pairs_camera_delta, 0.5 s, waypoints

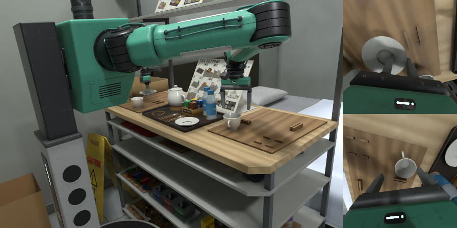R 273 -35 1053, 9 95 30, -86 -8 50, 96. L -152 -137 1638, 8 95 31, 12 30 -95, 35. Base. Camera 427, -8 -95 -30

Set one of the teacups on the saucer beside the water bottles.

R: position x=-12 y=+10 z=+23 rotation rx=+0.2 ry=-0.1 rz=+0.1 | L: position x=+42 y=+16 z=-154 rotation rx=-0.9 ry=-7.6 rz=-2.6 grip=-10 | base forward=+0 left=+0 turn_left=+0.0
